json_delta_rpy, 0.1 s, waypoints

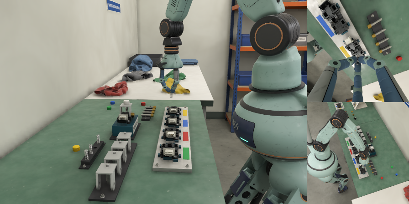R 236 -297 113, 1 1 -100, 26 -97 -1, 4, tips 0 -11 146, 9 5 146, -8 5 146. Base. Camera 471 773 364, -14 -95 -27, -99 15 -2

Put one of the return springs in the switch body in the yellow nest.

{"arm": {"position": {"x": -14.3, "y": -14.3, "z": -40.0}, "rotation": {"roll": -0.4, "pitch": 0.6, "yaw": 0.3}, "grip": 0.00, "thumb": {"thumb_x": 0.0, "thumb_y": 9.5, "thumb_z": -5.0}, "index": {"index_x": -12.5, "index_y": -7.4, "index_z": -7.7}, "middle": {"middle_x": 12.3, "middle_y": -8.5, "middle_z": -8.5}}, "base": {"forward": 0.2, "left": 0.5, "turn_left": 0.0}}
